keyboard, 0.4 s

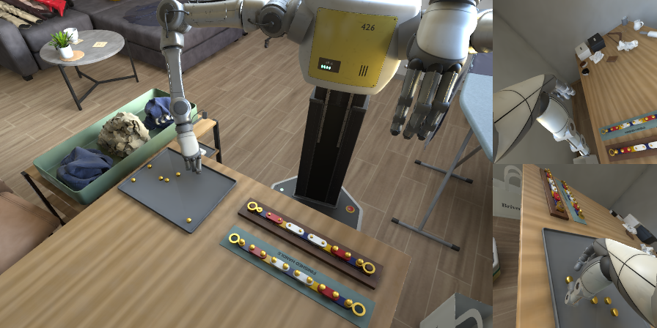R -195 830 812, 1 100 0, 28 -1 -96, 14, tips 16 29 122, 18 73 124, 7 47 80, -11 44 71. L 252 281 411, 0 100 0, 37 0 93, 104, tips 9 10 133, 25 -112 135, 6 -113 135, -11 -113 131. Base. Camera 863, -1 71 71, 100 1 0

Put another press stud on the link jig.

R> f19 x1
